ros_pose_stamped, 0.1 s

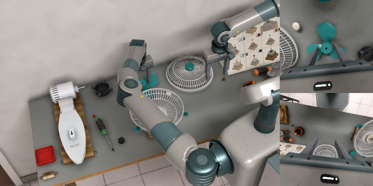R 477 -133 227, 0 0 -100, 20 98 0, 75. L 779 106 39, 0 0 -100, 12 99 0, 70. Base. Camera -420 647 1502, 60 -26 -76, -48 -87 -8
right_pose: {position: {x: 0.4772, y: -0.1330, z: 0.2268}, orientation: {x: -0.102, y: -0.995, z: -0.001, w: 0.002}}
right_gripper: {position: 0.0746}
left_pose: {position: {x: 0.7793, y: 0.1060, z: 0.0395}, orientation: {x: 0.061, y: 0.998, z: 0.001, w: 0.002}}
left_gripper: {position: 0.0698}
base: {forward: 0.0000, left: 0.0000, turn_left: 0.000}

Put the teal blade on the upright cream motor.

right_pose: {position: {x: 0.4772, y: -0.1328, z: 0.2268}, orientation: {x: -0.102, y: -0.995, z: -0.001, w: 0.001}}
left_pose: {position: {x: 0.7787, y: 0.1065, z: 0.0394}, orientation: {x: 0.061, y: 0.998, z: 0.001, w: 0.001}}
left_gripper: {position: 0.0298}
base: {forward: 0.0001, left: 0.0002, turn_left: 0.000}
